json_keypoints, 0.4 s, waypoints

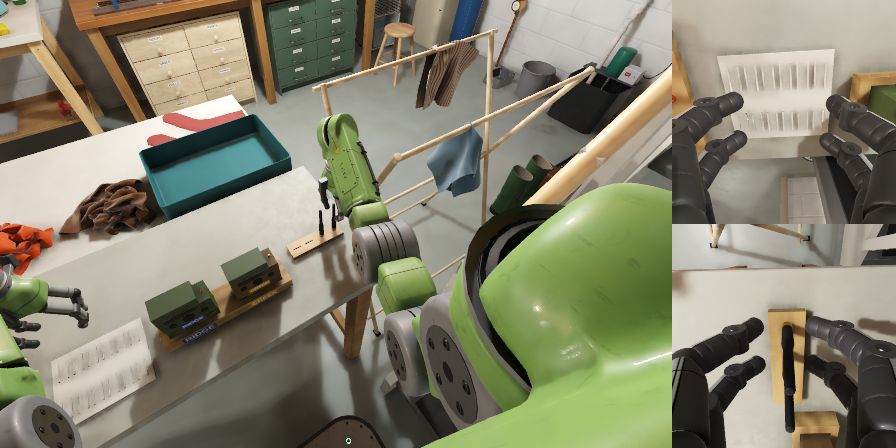R 588 -364 948, 0 0 -100, -100 0 0, 33, tips 19 -24 147, 18 25 147, -18 26 146, -18 -25 147. L 580 293 1019, 0 0 -100, -9 -100 0, 66, tips 18 41 147, 18 -41 147, -18 -41 146, -18 41 146. Base. Camera 97 -42 1620, 52 -34 -78, -54 -84 0
{"right": {"points": [588.5, -364.4, 1067.5, 614.7, -364.1, 947.5, 561.8, -364.2, 947.6], "thumb": [18.5, -23.6, 147.0], "index": [18.4, 25.3, 146.6], "middle": [-18.4, 25.5, 146.4], "ring": [-18.4, -25.0, 146.6]}, "left": {"points": [579.7, 292.8, 1138.9, 576.4, 250.1, 1018.9, 583.8, 335.8, 1019.0], "thumb": [18.5, 41.3, 146.8], "index": [18.4, -40.7, 146.5], "middle": [-18.4, -40.8, 146.5], "ring": [-18.4, 40.6, 146.3]}, "base": [0.0, 0.0, 0.000]}

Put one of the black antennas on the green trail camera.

{"right": {"points": [587.6, -364.3, 1027.3, 608.1, -364.3, 907.4, 567.8, -364.4, 907.2], "thumb": [18.5, -20.6, 146.8], "index": [18.4, 21.9, 146.5], "middle": [-18.4, 23.1, 146.4], "ring": [-18.4, -21.6, 146.5]}, "left": {"points": [580.4, 293.0, 1138.5, 577.0, 250.2, 1018.5, 584.4, 336.1, 1018.6], "index": [18.4, -41.5, 146.4], "middle": [-18.4, -41.4, 146.5], "ring": [-18.4, 41.6, 146.3]}, "base": [0.1, 0.0, 0.000]}
